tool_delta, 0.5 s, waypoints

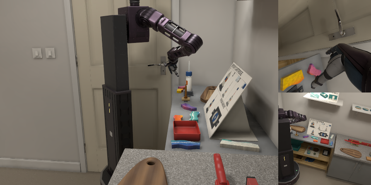R 242 355 1819, 39 91 16, -33 -3 94, 61, tips 13 -11 103, 13 89 104, 5 36 63, -8 33 56, -18 33 50. Base. Camera 1330, -1 26 97, 100 3 0

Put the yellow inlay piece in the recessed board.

R500459550528508560501t500500500i500500500m500500500r500500500l500500501 B500500500
